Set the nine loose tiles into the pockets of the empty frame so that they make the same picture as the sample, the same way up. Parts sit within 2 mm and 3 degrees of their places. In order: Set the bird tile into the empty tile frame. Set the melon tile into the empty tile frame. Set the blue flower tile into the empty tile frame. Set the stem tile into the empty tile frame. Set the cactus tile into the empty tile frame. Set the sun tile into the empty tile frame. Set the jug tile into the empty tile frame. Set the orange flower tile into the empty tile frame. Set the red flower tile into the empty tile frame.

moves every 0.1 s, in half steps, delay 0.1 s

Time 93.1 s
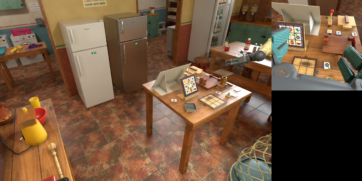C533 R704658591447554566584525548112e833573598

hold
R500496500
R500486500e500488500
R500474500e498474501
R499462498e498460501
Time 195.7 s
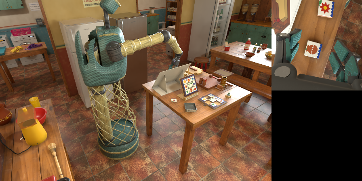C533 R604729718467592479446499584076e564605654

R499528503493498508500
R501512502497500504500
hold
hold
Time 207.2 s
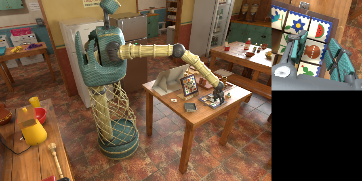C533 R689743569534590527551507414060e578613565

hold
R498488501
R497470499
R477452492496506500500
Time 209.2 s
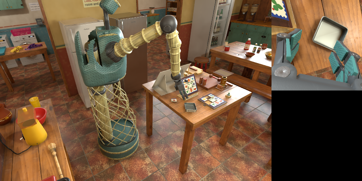C533 R596724574540592498499498400077e551558537

R448522596505514502500e533532525
R472530585504512503500e540538539
R487538551e533542525
R493532520503502501500
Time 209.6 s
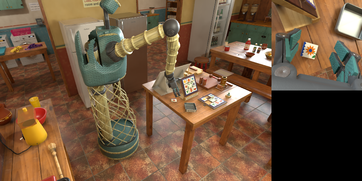C533 R590730588539592496492500400077e558566543

R497516502
hold
R501498502500500500500
hold
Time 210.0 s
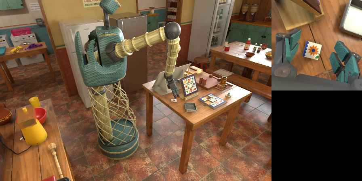C533 R590732589539592497492500400077e559568542

hold
R499500498
hold
R499500498
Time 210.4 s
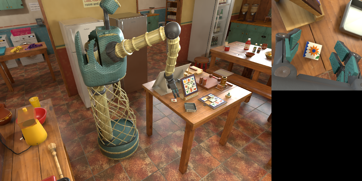C533 R590732588539592497492500400077e559568542

R499500498
R499500498
hold
hold
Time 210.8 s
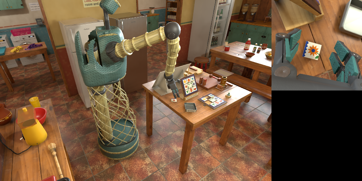C533 R590732588539592497492500400077e559568542

R497486502
R495476503
R492496502
R494522501
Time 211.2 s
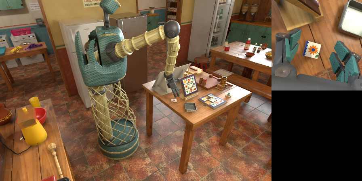C533 R589731588539592497492500400077e558567542

R498522501
hold
hold
R497498502
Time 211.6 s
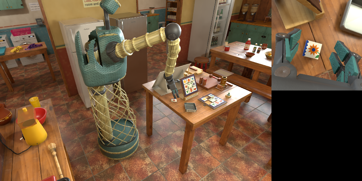C533 R589732588539592497492500400077e559570541

R498502501500500500493
R501516502
R503532501500500500489
R500542500e519540505
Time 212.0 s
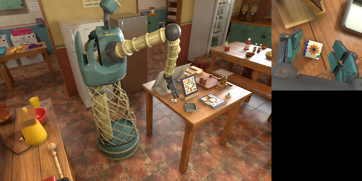C533 R589737588539592497491500400064e560573541

R498542501e519542505
R499538503e515540498
R498530501e510534497
R497516499e504520500
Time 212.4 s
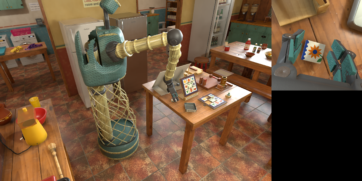C533 R589745588539592497491500400064e564581541

R498504501e501508497
Re500502500
R499498503500500500460
R500498500500500500460
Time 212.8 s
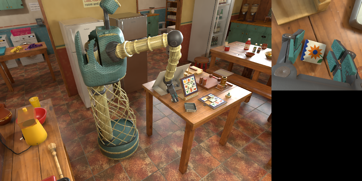C533 R589745589539592497492500400063e564582541

R500500500500500500460
R500500500500500500460
R500500500500500500490
R500500500498500501490
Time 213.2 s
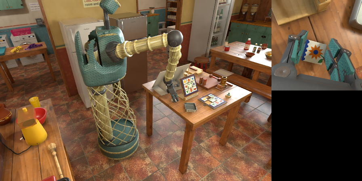C533 R589745588539592497492501400050e564582541

R498500501497500499490
hold
R498500501500500500500
hold
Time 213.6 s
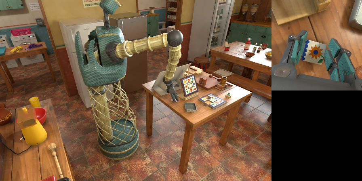C533 R589745589539592496491500400050e564581542

hold
hold
R500480500
R502458495500496500500
R505436472494478501500
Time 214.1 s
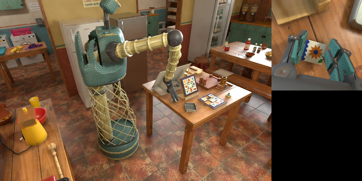C533 R589742588539592497492500400050e562577541

R509426447488458500500
R517428433485448502500
R529440429480444502500
R552456441473442501500
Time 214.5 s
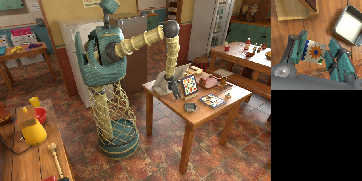C533 R593726575539592502528490405050e553559541

R571470455469442499500e512452594
R591484470467444498500e527478609
R602494477467444498500
R606498480472442500500
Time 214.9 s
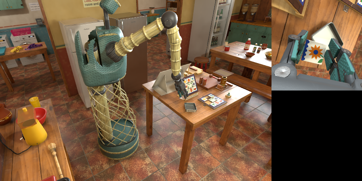C533 R608722568539592498561473425050e557553560

R604498481478440501500
R601500485486440503500
R598502491492440507500
R591506502497438511500
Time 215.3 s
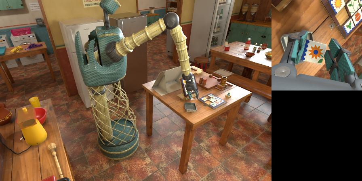C533 R630723564536593502587467464050e561560559

R584512510503438514500
R575518520509440516500
R570522527512442518500e516610422
R566522532513444520500e523618451
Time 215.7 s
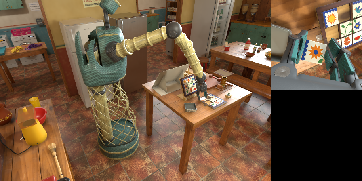C533 R648726567520596518597479506050e564578544

R564522533513446520500e531624485
R557526532512450518500
R549532530512456516500
R532538521509470511500
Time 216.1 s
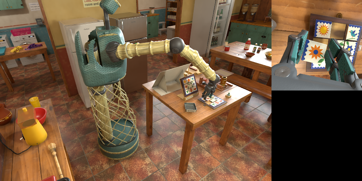C533 R661732573495595530590491542050e571605547

R513540511505486504500
R500526504
hold
R498498501
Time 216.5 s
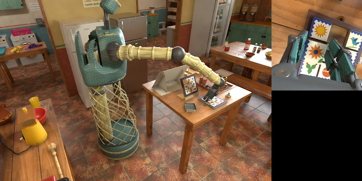C533 R664739575488594532586493551050e573614550

hold
hold
hold
R499496503
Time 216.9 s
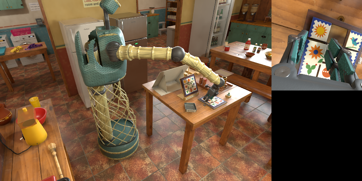C533 R664739575488594532586493551050e573614550

R498496505
hold
hold
R500498500
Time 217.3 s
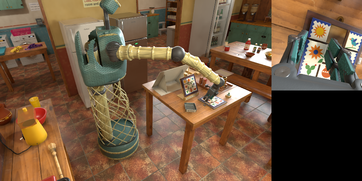C533 R664739576488594532586493551050e574613550

hold
R499502503
R499508503
R499514503
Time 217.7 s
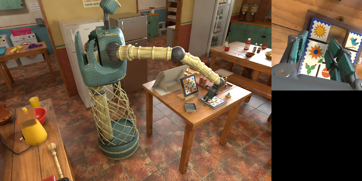C533 R664739576488594532586493551050e574614550

R501514502
R500510500
R500504500
R498502501
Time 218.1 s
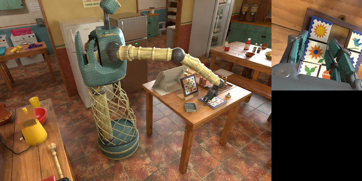C533 R665742576488594532586493551050e574617551

R497500502
hold
R494500501
R496500500501500502500
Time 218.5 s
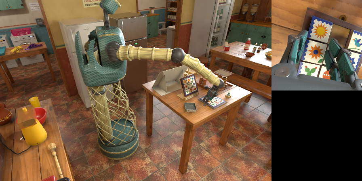C533 R664742576488594532586493551050e574616551

R497500499505500504500
R500500500507500505500
R500500500506500503500
R500500500
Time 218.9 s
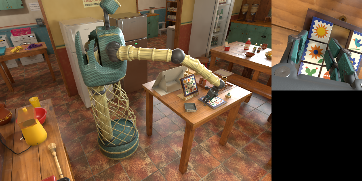C533 R664742575486592536586493551050e574620550

hold
R498500501500500500500
hold
hold
R498500501500500500515
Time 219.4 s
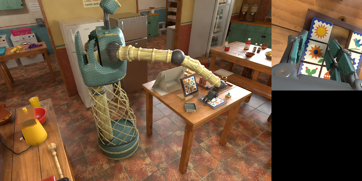C533 R664742575486592537586493551050e574620550

R498500501500500500509
hold
hold
R501488502
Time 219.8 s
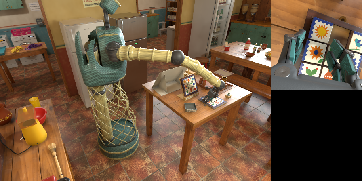C533 R664743575485592537586493551060e574620550

R499470503
R494446510498504497500e491446475
R484424525496512493500e479410459
R475408537494518490500e473380465
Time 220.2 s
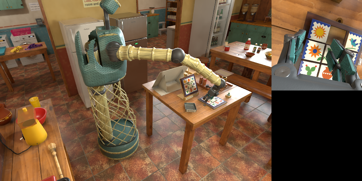C533 R664735577488592536587492549060e571609545

R470406544493522488500
R468408550492524486500
R467406551491526484500
R464400555491526484500
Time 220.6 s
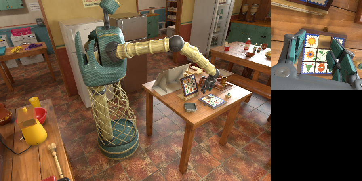C533 R658715586504595532593485534060e565580544

R462396555491526484500
R462396555490528483500
R463396557490528483500
R463398557491528484500
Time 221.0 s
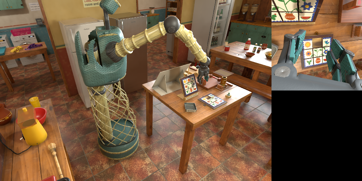C533 R649691599525594522595472513060e555549560

R463400557491528484500
R460404559491528484503
R452414570493528488500
R445432581498526492509
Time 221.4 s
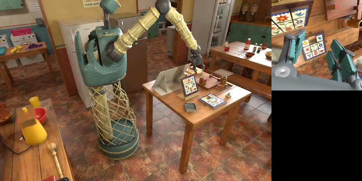C533 R642672609538592511592462497063e540526590

R439458592505522497500e440452605
R436480598511520503505e453468579
R434494599515518506500e461478565
R432498600515516506500e465482556
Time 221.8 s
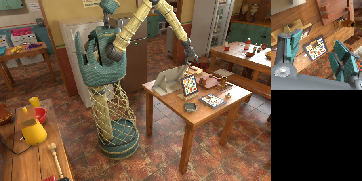C533 R627664632541591509589462477075e529518610

R430500604515516506500e467486551
R430500604516516507500e467488548
R430508601516514507500
R433520597516514507500
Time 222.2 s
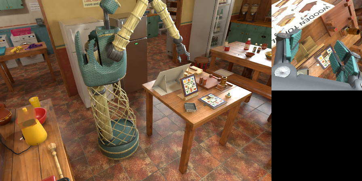C533 R614664651540591514587467464075e521515622

R436542591516516507500
R442562585515518510500
R450580574514516508500
R457592563512516509500
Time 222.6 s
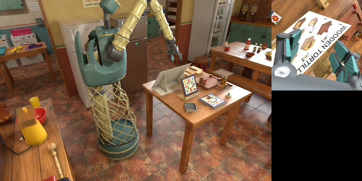C533 R599677672537591519583477449075e523521633

R459598557512516509500
R460598559511516508500
R458596560513516507500
R458596560513516507500e554572534
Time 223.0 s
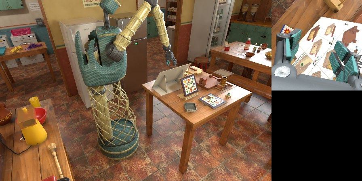C533 R591698685534592522577487437075e534534642

R460596559511516508500e548578537
R458598560511514508500e554584527
R461596556510514506500e561588514
R465590552510514506500e562590504
